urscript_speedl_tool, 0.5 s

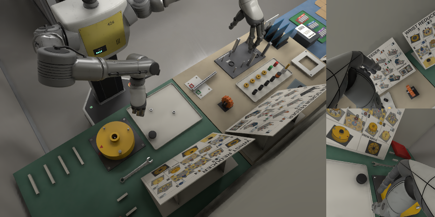R -61 910 465, 0 100 0, 0 0 -100, 12, tips 15 30 134, 16 70 135, 7 47 81, -11 44 71. L 335 620 656, 0 100 0, -60 0 80, 104, tips 9 10 133, 25 -112 135, 7 -113 135, -11 -113 131. Base. Camera 1025, 4 88 46, 100 -4 0

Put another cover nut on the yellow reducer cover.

speedl(in_tool([0.058, -0.105, 0.085, -0.01, 0.00, -0.01]), a=5) # right
rq_move(225) # right
set_thumb([0.000, 0.000, 0.000]) # right
set_index([0.000, 0.000, 0.000]) # right
set_middle([0.000, 0.000, 0.000]) # right
set_ring([0.000, 0.000, 0.000]) # right
speedl(in_tool([0.000, 0.001, 0.000, 0.00, 0.00, 0.00]), a=5) # left
rq_move(0) # left
set_thumb([0.000, 0.000, 0.000]) # left
set_index([0.000, 0.000, 0.000]) # left
set_middle([0.000, 0.000, 0.000]) # left
set_ring([0.000, 0.000, 0.000]) # left
set_base([0.000, 0.000, 0.000])
